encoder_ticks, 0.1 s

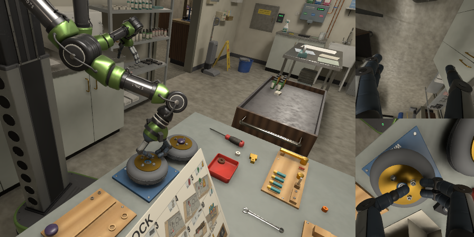R joints -8 36 40 -23 -108 -36, 604 -191 81, 1 1 -100, 73 68 2, 18, tips 0 -18 130, 12 17 131, -12 17 130. L joints 63 -8 118 -43 -110 -86, 166 550 193, 4 13 -99, -98 17 -1, 126, tips 0 75 145, 12 -74 147, -12 -74 147. Torso joints 845. Base. Camera 781 -837 648, -14 85 -50, 97 23 12
1962,2461,2497,1790,823,1638,18,0,-18,130,12,17,131,-12,17,130,2767,1961,3396,1562,791,1072,126,0,75,145,12,-74,147,-12,-74,147,845,0,0,2048

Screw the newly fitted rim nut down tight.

1924,2366,2658,1625,957,1269,18,0,-18,130,12,17,131,-12,16,130,2766,1961,3396,1562,791,1072,126,0,75,145,12,-74,147,-12,-74,147,845,0,0,2048
